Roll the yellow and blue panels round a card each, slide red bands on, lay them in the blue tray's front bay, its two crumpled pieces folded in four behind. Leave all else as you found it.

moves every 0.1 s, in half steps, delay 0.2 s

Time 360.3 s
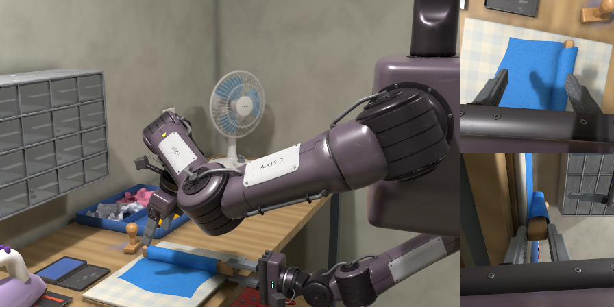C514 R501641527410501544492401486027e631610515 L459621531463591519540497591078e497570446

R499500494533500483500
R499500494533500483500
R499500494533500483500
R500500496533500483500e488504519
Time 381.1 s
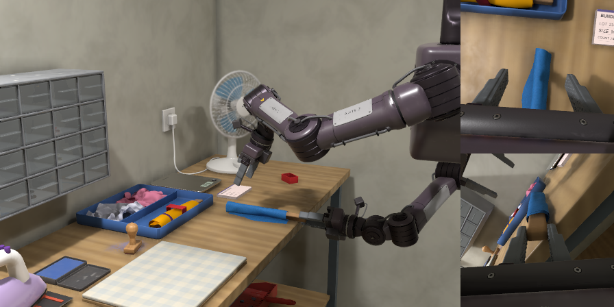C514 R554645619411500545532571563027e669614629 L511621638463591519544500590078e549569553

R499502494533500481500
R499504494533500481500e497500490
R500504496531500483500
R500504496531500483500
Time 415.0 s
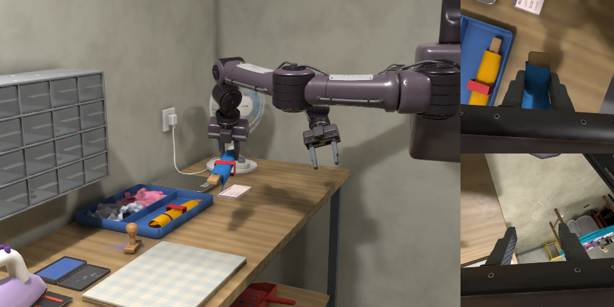C514 R577613652506576435594473478057e647551702 L501602634504591541596507474031e540537543

R496474504523476512500e470452497 L486484495500524502500e520474552
R496476504523476510500e472454496 L490486497500516502500e518482547
R496476504523476510500e471454494 L496492496500510502500e515490533
R496476504521476510500e475458494
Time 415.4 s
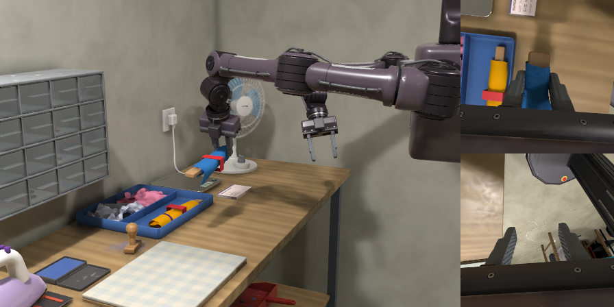C514 R576608654510586451598484492057e642540702 L497598634510591540590508458031e543531552

R496476502521476510500e477456492
R496478500521478510500e477462490 L505500494500500500500
R496478500519480510500e481464490
R496480500519480508500e481464490
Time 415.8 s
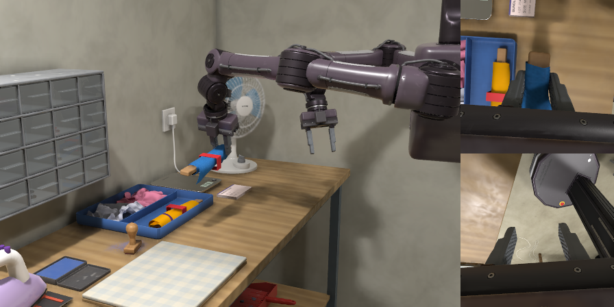C514 R575603655510594467599492508057e638531701 L496598634511591540589509456031e543530553

R496480498519480508500e481460488
R496480498517480509500e483460485
R496480496517480509500e487458485
R496482496515482509500e489462485
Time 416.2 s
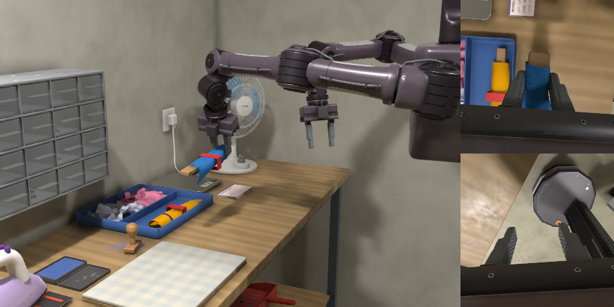C514 R574599656507598481597497523057e635522698 L497598634511591540589509456031e543530553

R496482496515484507500e489460483
R496484496515486507500e488460481
R498484496513486507500e491464483
R498486496511488507500e493470485
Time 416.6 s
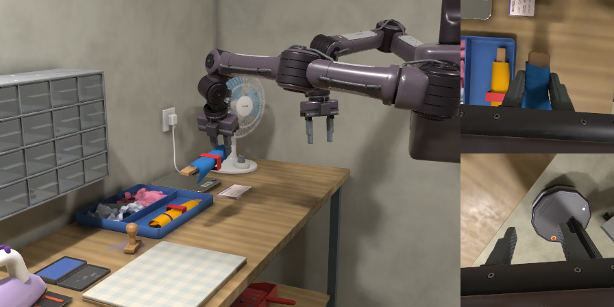C514 R572595655503600493594499535057e634513695 L497598634511591540589509456031e543530553

R498490496508490505500e493478487
R500494496
R502496496502498500500
R502498498
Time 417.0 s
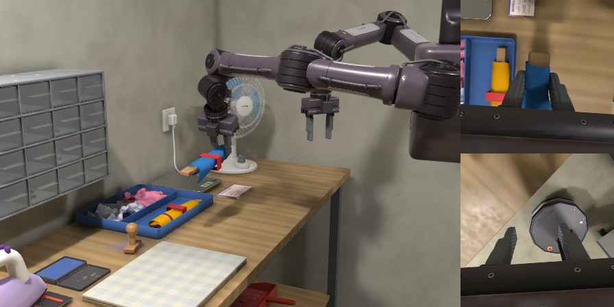C514 R572593655500600500591500542057e634508693 L497598634511591540589509456031e543530553

hold
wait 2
L505498494
L507500493
hold
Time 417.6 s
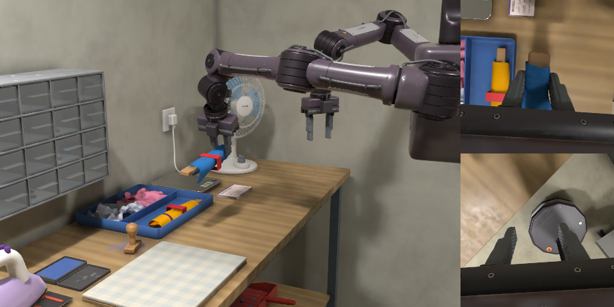C514 R572593655500600500591500542057e634508693 L497598634511591540589509456031e543530552

hold
L504498496
hold
hold
B502500500
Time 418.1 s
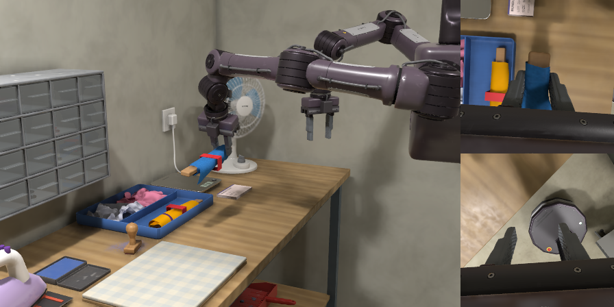C514 R572593655500600500591500542057e634508693 L497598634511591540589509456031e543530552

B504500500
B505499500
B506499500
B507499500
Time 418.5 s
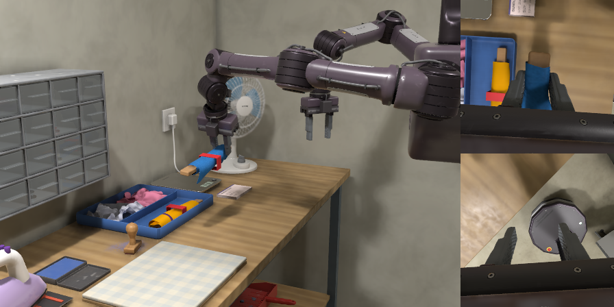C514 R570593656500600500591500542057e632508693 L496598634511591540589509456031e542530553

B508499500
B509498500
B510498500
B510498500
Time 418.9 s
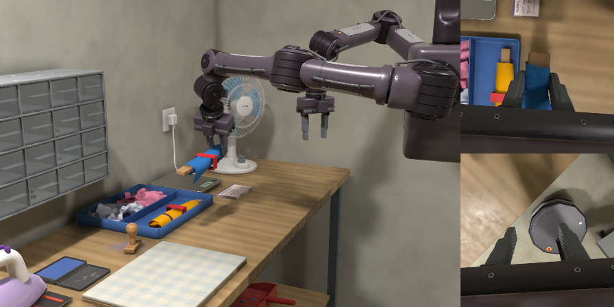C514 R568593658500600500591500542057e630508695 L493598636511591540589509456031e539530554

B510498500
B510499500
B510499500
B509499500
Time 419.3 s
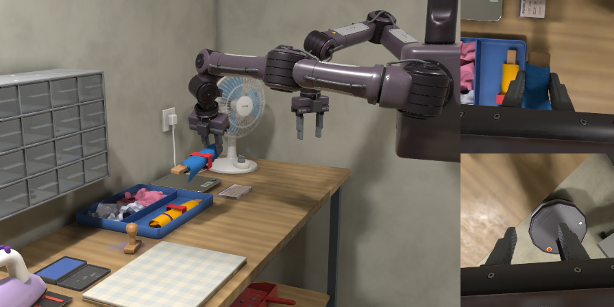C514 R564593660500600500591500542057e626508698 L489598639511591540589509456031e535530557

B508498501
B507498500
B506499500
B505500500
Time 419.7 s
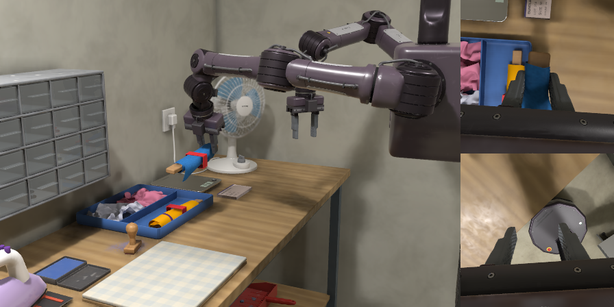C514 R560593662500600500591500542057e623508700 L486598641511591540589509456031e532530559

B503500500
B502499500
hold
B501500500
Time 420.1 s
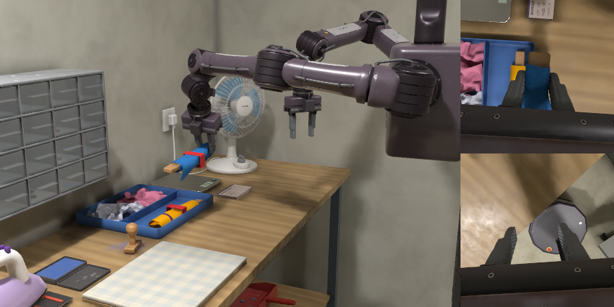C514 R559593663500600500591500542057e621508701 L484598641511591540589509456031e531530560

B502500500
B504499500
B506499500
B507499500
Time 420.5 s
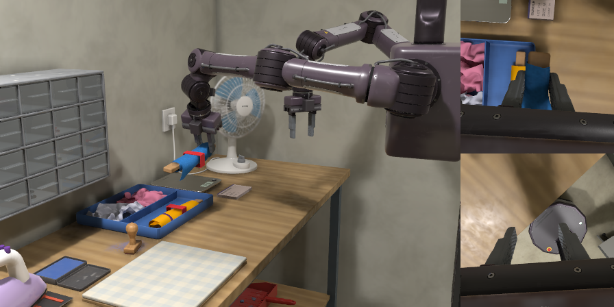C514 R559593663500600500591500542057e620508701 L484598642510591540589509456031e530530560

B508499500
B509498500
B510498500
B510499500
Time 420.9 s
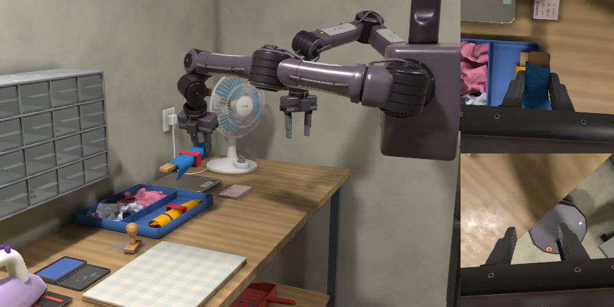C514 R555593665500600500591500542057e617508703 L481598644511591540589509456031e527530562

B510499500
B510498500
B509498500
B509498500
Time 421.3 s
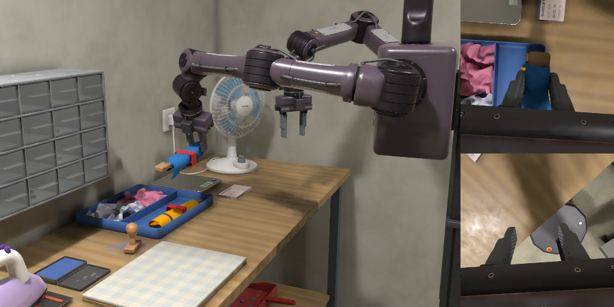C514 R551593668500600500591500542057e614508705 L477598646511591540589509456031e523530565

B508499500
B508499500
B507499500
B505499500
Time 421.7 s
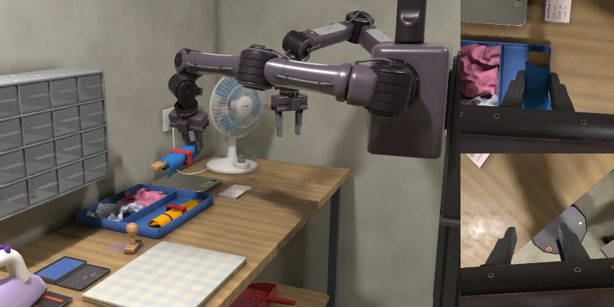C514 R549593670500600500591500542057e611508707 L474598649511591540589509456031e520530567

B503499500
B502500500
hold
B501500500
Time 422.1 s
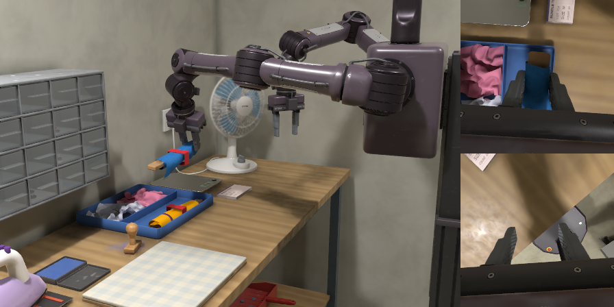C514 R547593671500600500591500542057e609508708 L472598649511591540589509456031e518530567

B502499500
B504499500
B506499500
B507499500
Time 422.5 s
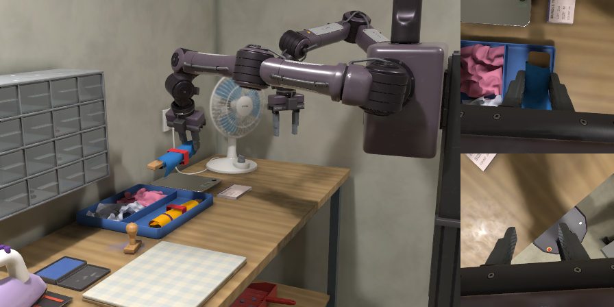C514 R546593671500600500591500542057e608508709 L472598650511591540589509456031e518530568

B507499500
B508499500
B509498500
B510498500
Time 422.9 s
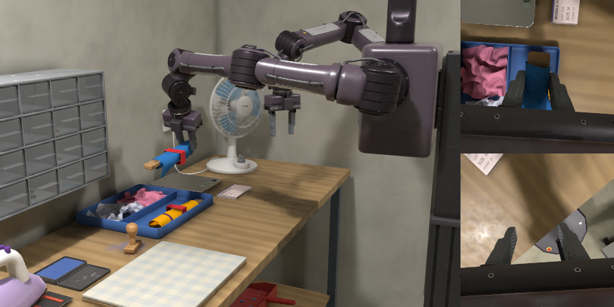C514 R543593673500600500591500542057e605508711 L469598652511591540589509456031e515530570

B510498500
B510499500
B510499501
B510498500
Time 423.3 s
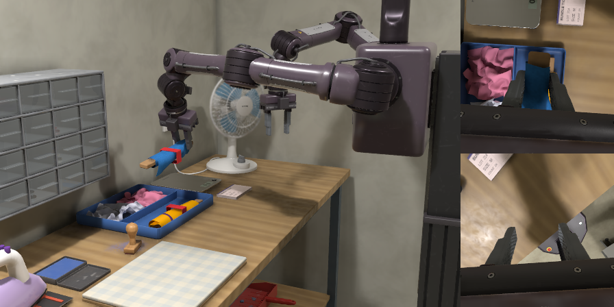C514 R540593676500600500591500542057e602508713 L465598654511591540589509456031e511530572

B509498500
B508499500
B507499500
B505499500
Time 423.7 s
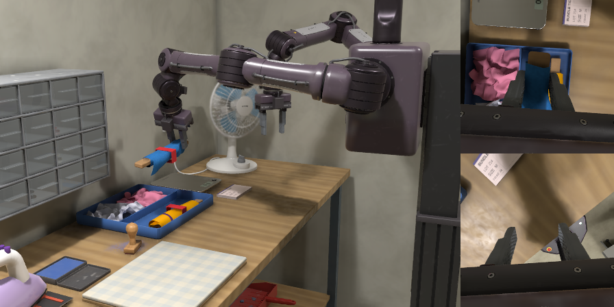C514 R536593678500600500591500542057e598508715 L461598656511591540589509456031e508530574

B504499500
hold
B502500500
B502500500
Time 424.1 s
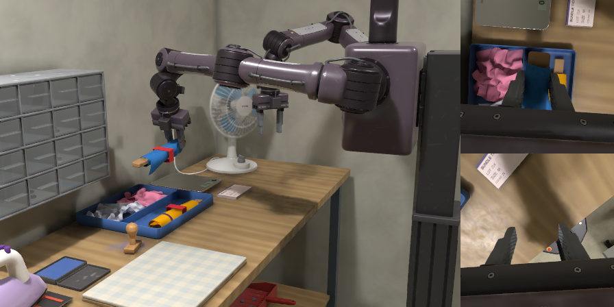C514 R535593679500600500591500542057e597508716 L460598657511591540589509456031e506530575

B504499500
B505499500
B506499500
hold
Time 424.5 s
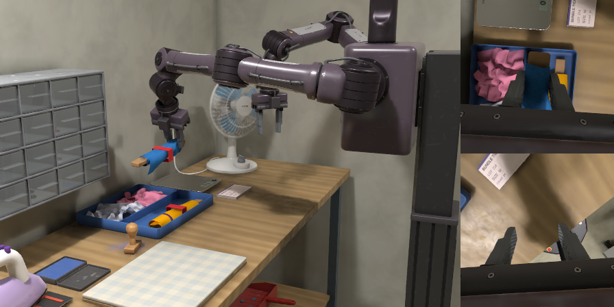C514 R534593679500600500591500542057e595508717 L459598658510591540589509456031e505530576

hold
hold
hold
hold
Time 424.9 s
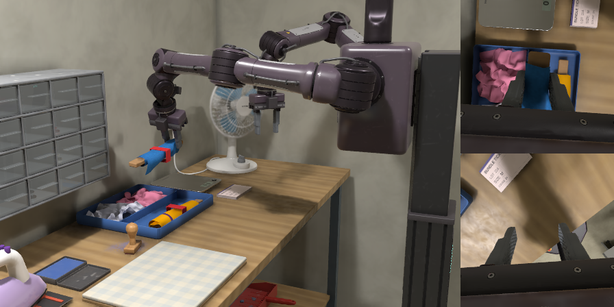C514 R533593680500600500591500542057e595508718 L458598659511591540589509456031e504530577

hold
hold
hold
hold
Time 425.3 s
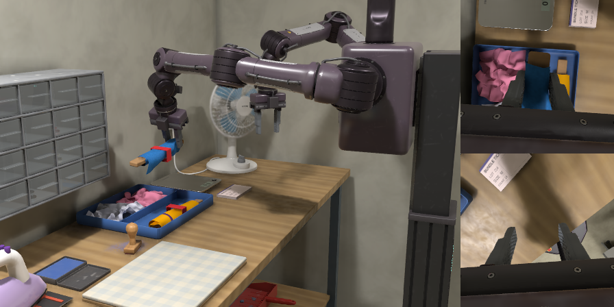C514 R533593680500600500591500542057e595508718 L458598659511591540589509456031e504530577

hold
R502500498 L504500496
R502510498e494512499 L504510496e505514512
R502526498e494528499 L504526496e503530510
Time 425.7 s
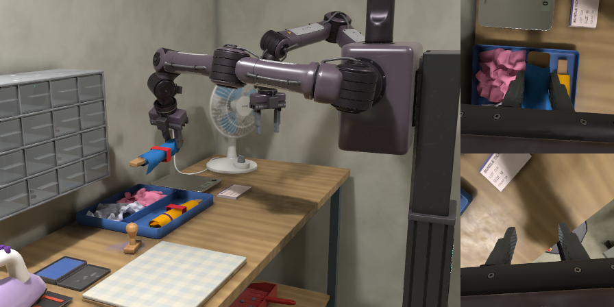C514 R533593680500600500591500542057e595508718 L458598658510591540589509456031e504530577

R502540498e494540499 L504540496e503542510
R500548498e492544499 L504548498e503548510
R502546498e492544499 L504546498e503546510
R502540498e494542499 L506540496e503544510
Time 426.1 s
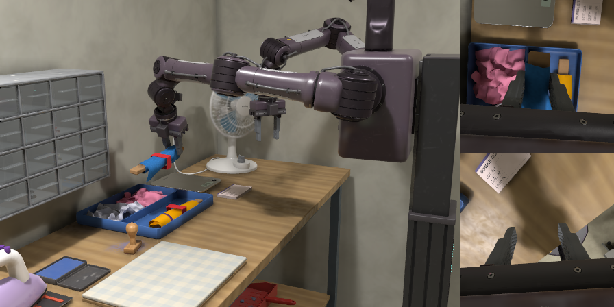C514 R533602680500600500591500542057e594516718 L458606659510591540589509456031e504538577

R502534496e496540498 L506536496e503542510
R502536496e496542498 L506538496e503542510
R502542498e494544499 L504542496e503544510
R502542498e494542499 L504542496e503544510
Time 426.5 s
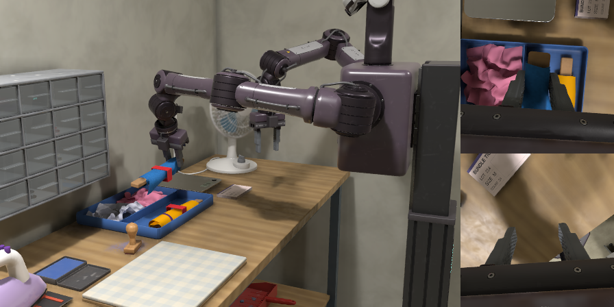C514 R533611680500600500591500542057e594525718 L458616659511591540589509456031e504547577

R502538498e494540499 L504538496e503544512
R502532498e496536498 L504532496e505538512
R502520498e498530496 L504520496e505532512
R502506498 L504506496e505514510
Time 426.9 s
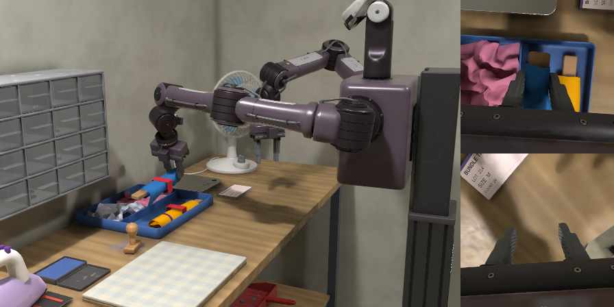C514 R533620680500600500591500542057e594534718 L458624659511591540589509456031e504556577

Le505504512
hold
hold
hold
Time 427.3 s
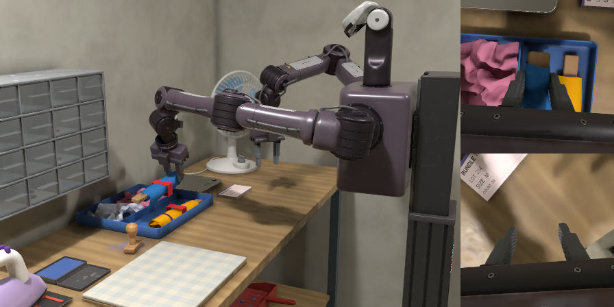C514 R533620680500600500591500542057e595535718 L458625658511591540589509456031e504558577

L504502498
L504504498
L504508498
L504510498
L502510500
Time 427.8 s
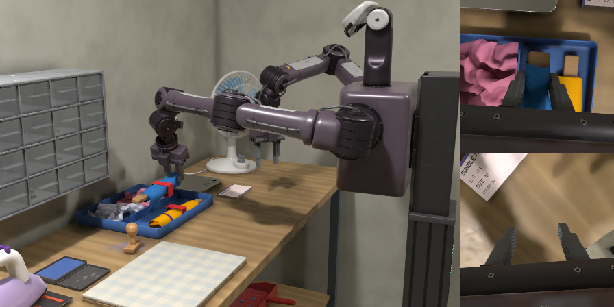C514 R533620680500600500591500542057e595536718 L458626659511591540589509456031e504558577

L502510500
L504510500e503502510
L504510498e505500508
L504508498
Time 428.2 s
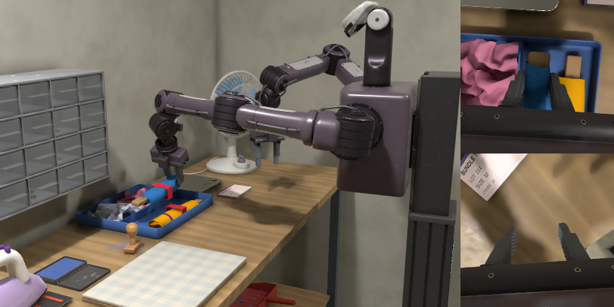C514 R533620680500600500591500542057e595535718 L458629659511591540589509456031e505559578

L504510500500502500500
L502510500
L502510500
L504510498
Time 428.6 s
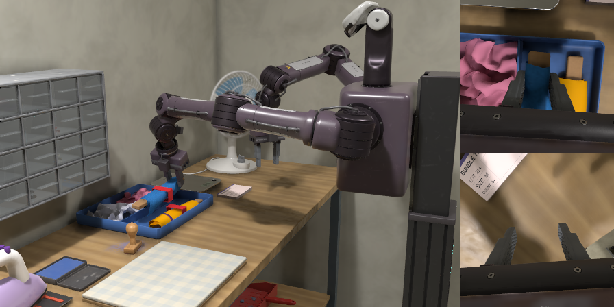C514 R533620680500600500591500542057e595536718 L458631660511591540589509455031e505560580

L504510498
L504510498
L504510500
L504510500
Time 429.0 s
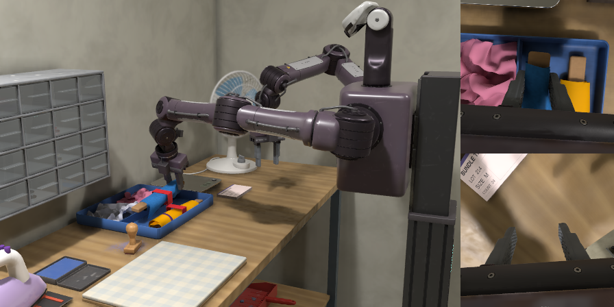C514 R533620680500600500591500542057e595536718 L457633661511591540589509455031e505561581

L504510498
L502508498
L502508498
L504510498
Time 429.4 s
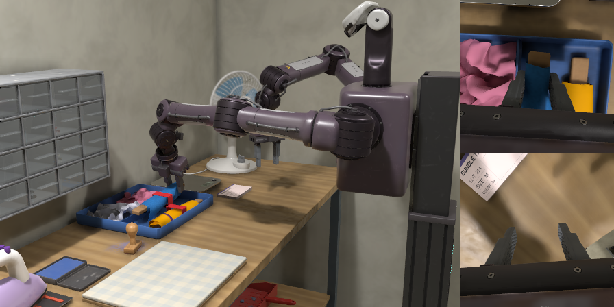C514 R533621680500600500591500542057e595536718 L457636661511591540589509455031e506562582

L504510498
L504510498
L504510498
L504510498
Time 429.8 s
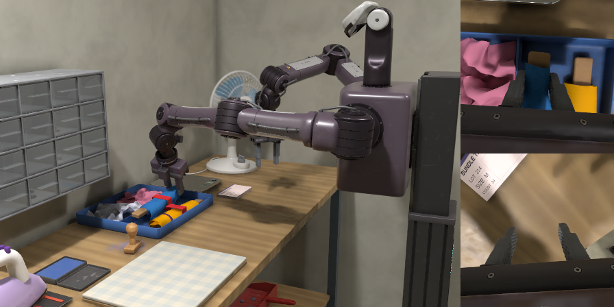C514 R533620680500600500591500542057e595536718 L457638662511591540589509455031e506564583

L504510496
L506510496
L505508494
L505508494
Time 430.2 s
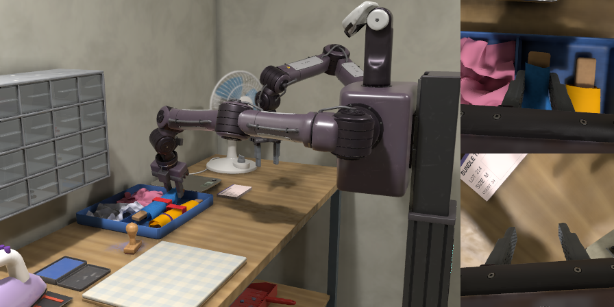C514 R533621680500600500591500542057e595536718 L457641662511591540589509455031e507565584

L506510496
L506510496
L506510496
L506510496
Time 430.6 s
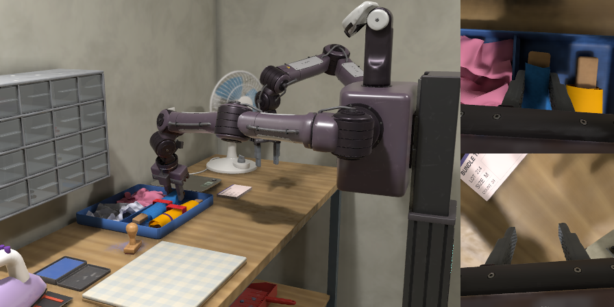C514 R533620680500600500591500542057e595536718 L458643662511591540589509455031e506566583

L505510494
L507508493500502500504
L507508493
hold
